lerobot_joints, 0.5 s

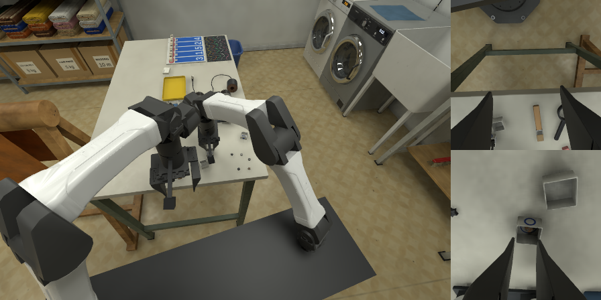R joints 25 43 71 55 100 38, 481 -105 43, 26 -8 -96, 24 97 -1, 25. L joints 47 26 70 87 91 41, 276 31 167, -1 5 -100, 10 99 5, 75. Camera 23 -22 677, 56 -18 -81, -31 -95 0
{"right_j1.pos": 25.3, "right_j2.pos": 42.7, "right_j3.pos": 70.8, "right_j4.pos": 54.6, "right_j5.pos": 100.3, "right_j6.pos": 37.7, "right_grip.pos": 33, "left_j1.pos": 47.1, "left_j2.pos": 26.5, "left_j3.pos": 69.5, "left_j4.pos": 86.5, "left_j5.pos": 91.3, "left_j6.pos": 41.5, "left_grip.pos": 100}

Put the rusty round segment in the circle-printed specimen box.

{"right_j1.pos": 20.8, "right_j2.pos": 30.4, "right_j3.pos": 77.6, "right_j4.pos": 58.7, "right_j5.pos": 99.3, "right_j6.pos": 33.3, "right_grip.pos": 67, "left_j1.pos": 47.1, "left_j2.pos": 26.5, "left_j3.pos": 69.5, "left_j4.pos": 86.5, "left_j5.pos": 91.3, "left_j6.pos": 41.5, "left_grip.pos": 100}
